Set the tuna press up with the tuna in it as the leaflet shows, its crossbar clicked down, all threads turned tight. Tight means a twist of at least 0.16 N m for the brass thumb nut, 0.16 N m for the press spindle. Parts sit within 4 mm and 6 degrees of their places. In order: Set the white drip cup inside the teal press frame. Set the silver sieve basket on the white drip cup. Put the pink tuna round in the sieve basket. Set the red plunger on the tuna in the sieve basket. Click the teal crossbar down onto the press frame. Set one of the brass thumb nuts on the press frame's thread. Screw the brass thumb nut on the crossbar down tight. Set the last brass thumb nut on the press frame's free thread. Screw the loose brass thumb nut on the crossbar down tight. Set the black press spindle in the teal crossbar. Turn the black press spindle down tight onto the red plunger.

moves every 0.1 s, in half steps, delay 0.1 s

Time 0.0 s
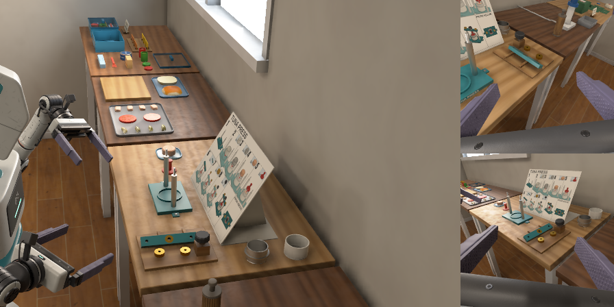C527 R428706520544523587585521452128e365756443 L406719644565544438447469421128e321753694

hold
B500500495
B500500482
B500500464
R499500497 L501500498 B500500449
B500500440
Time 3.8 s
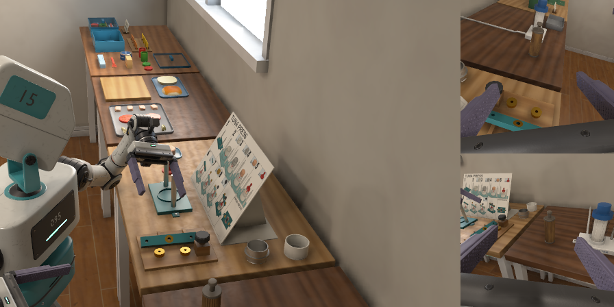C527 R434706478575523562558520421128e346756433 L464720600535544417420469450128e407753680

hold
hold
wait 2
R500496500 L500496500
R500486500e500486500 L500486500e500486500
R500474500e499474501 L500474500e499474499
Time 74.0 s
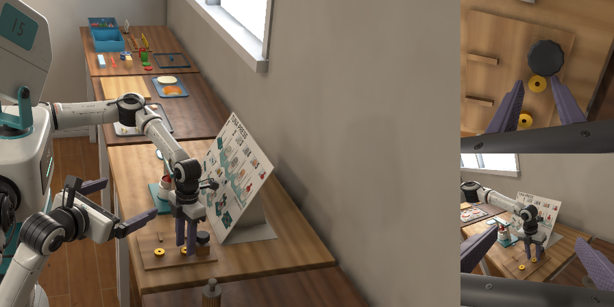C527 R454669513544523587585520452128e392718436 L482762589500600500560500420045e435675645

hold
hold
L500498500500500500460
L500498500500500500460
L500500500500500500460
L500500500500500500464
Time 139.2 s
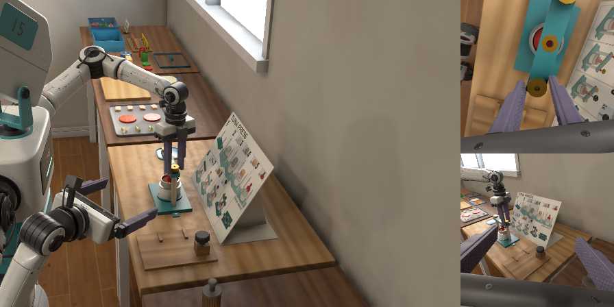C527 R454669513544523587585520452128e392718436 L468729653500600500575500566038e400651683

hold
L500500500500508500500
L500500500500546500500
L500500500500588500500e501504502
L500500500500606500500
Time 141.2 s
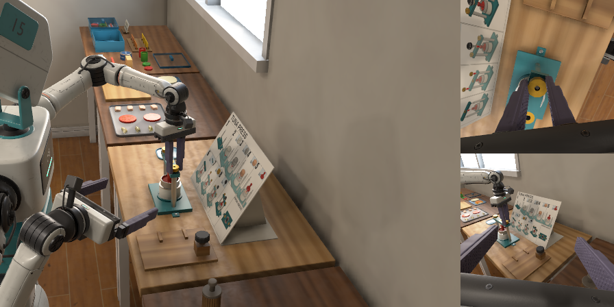C527 R454669513544523587585521452128e392718437 L468729653500600500412500453028e400660685

L498500501500610500500
L498500501500610500500
L498500501500610500500
L501500502500610500500
L501502502500610500500e502500499
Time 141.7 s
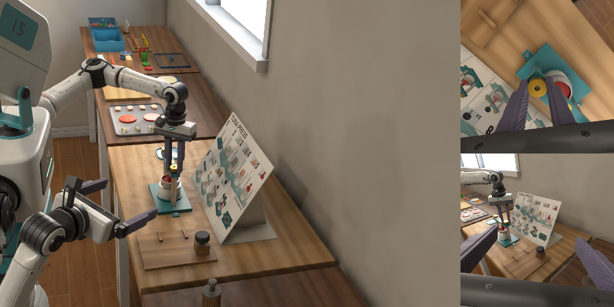C527 R454669513544523587585521452128e392718436 L468729653500600500415500553028e400662686

L501502502500610500500
L500502500500612500500
L500502500500604500511
L500500500500564500500
L500500500500522500500
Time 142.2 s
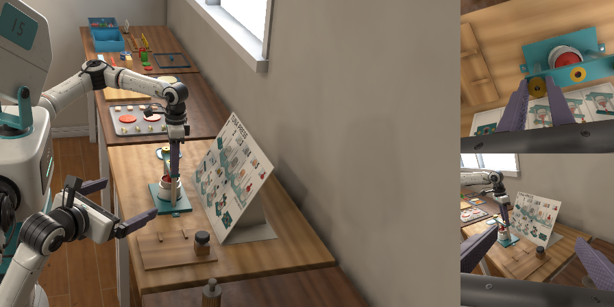C527 R454669513544523587585520452128e392718437 L468729653500600500497500600030e400663686

hold
hold
L500500500
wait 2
L500500500500454500500
L500500500500408500500e499490498
L500500500500390500500
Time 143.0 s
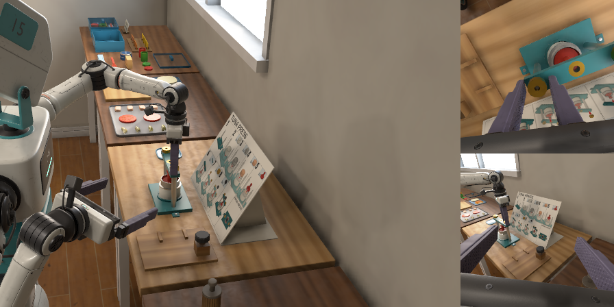C527 R454669513544523587585520452128e392718436 L468729653500600500477500597039e400662686

L500500500500390500500
L500500500500390500500
L502500499500390500500e499490498
L500500500500390500500
L500500500500390500500
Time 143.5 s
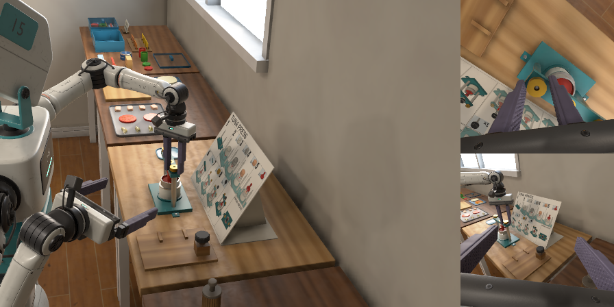C527 R454669513544523587585520452128e391718437 L468729653500600500404500530039e400660686

L500500500500390500500
L500500500500390500500e497492499
L500500500500388500500
L500500500500388500500
L500500500500390500500e496490500
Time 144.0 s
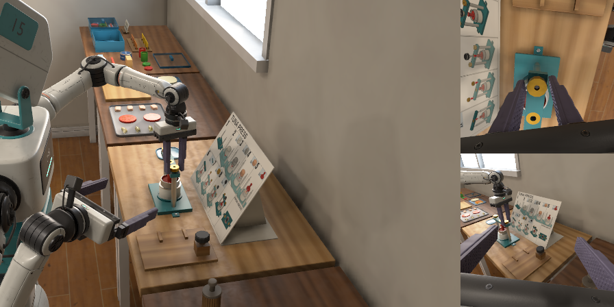C527 R454669513544523587585520452128e392718437 L468730653500600500427500432039e400659685

L500500500500390500500
L499500498500390500500
L500500500500390500500e498488496
L500500500500390500500
L500500500500390500500
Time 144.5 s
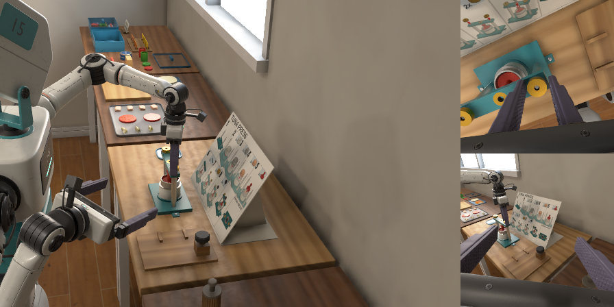C527 R454669513544523587585520452128e392718436 L468730653500600500522500402039e400656684

L500500500500390500500
L500500500500390500500e500486496
L500500500500390500500
L500500500500396500500
L500500500501436502500
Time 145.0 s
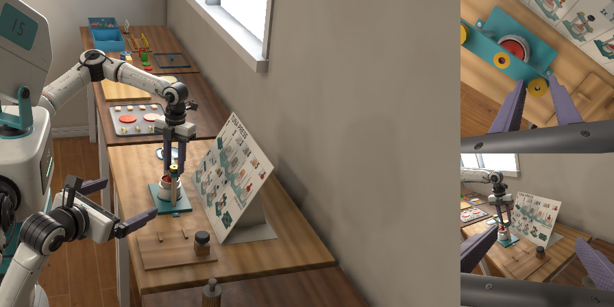C527 R454669513544523587585520452128e392718437 L468730653500600500595500469039e400653684

L500500500501478502500
L500500500500496500500
L500500500500500500461
hold
hold
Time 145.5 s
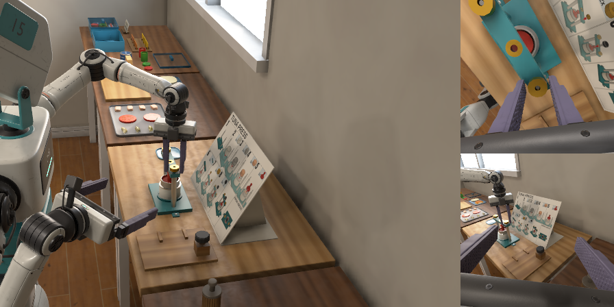C527 R454669513544523587585520452128e392718437 L468729653500600500599500488039e400653683

hold
hold
hold
L500500500500508500500
L500500500500542500500
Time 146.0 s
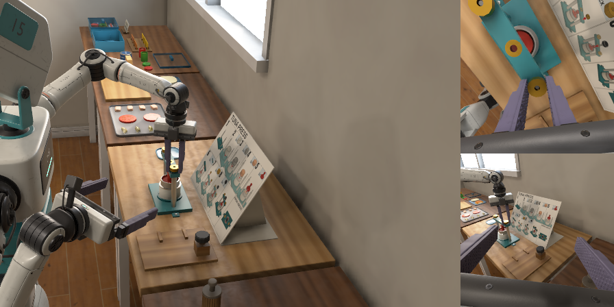C527 R454669513544523587585520452128e392718437 L468729653500600500599500486029e400653683

L500500500499580498500
L500500500499598498500e497506503
L500500500500600500500
L500500500500600500500
L500500500499602498500
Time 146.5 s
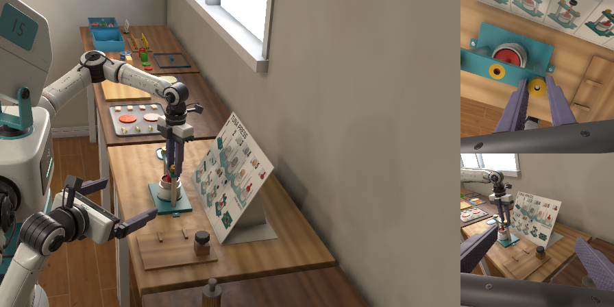C527 R454669513544523587585520452128e392718436 L468730653500600500554500416029e400656684

L500500500499602498500
L500500500500600500500e501504502
L500500500500600500500
L500500500500602500500
L500500500500602500500
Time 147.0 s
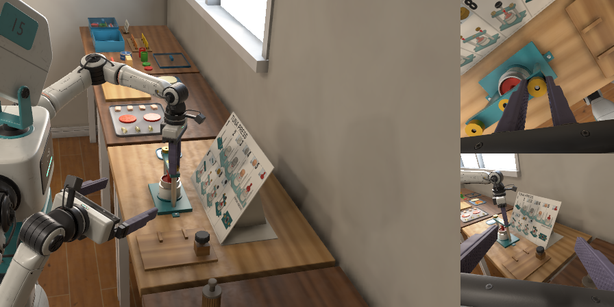C527 R454669513544523587585520452128e391718437 L468730653500600500462500408029e400658685

L500500500500600500500e502502499
L500500500500600500500
L500500500500602500500
L500500500500602500500
L500500500500600500500
